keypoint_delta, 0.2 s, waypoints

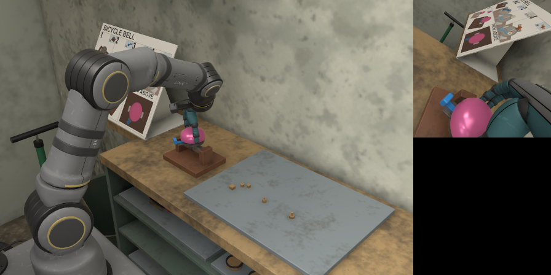R -55 545 1031, 0 100 -1, -27 1 96, 59, tips 11 3 104, 18 75 106, 3 75 105. Base. Camera 634, -1 48 88, 100 3 0

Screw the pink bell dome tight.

R500501499462500515538499487t502523498i499486500m500495500 B500500500
